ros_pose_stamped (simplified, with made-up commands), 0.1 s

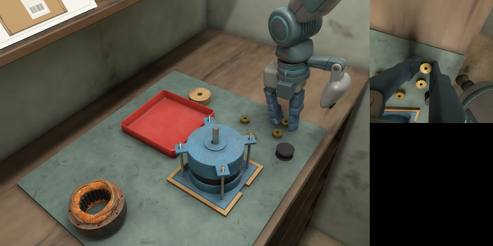R 355 -424 24, -13 5 -99, -92 38 14, 24. Camera 412 180 545, 25 -71 -66, -96 -28 -6
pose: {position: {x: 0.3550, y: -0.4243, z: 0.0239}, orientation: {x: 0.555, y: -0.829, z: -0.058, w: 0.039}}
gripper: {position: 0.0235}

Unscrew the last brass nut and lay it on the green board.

pose: {position: {x: 0.3549, y: -0.4247, z: 0.0235}, orientation: {x: 0.556, y: -0.829, z: -0.055, w: 0.037}}
gripper: {position: 0.0388}
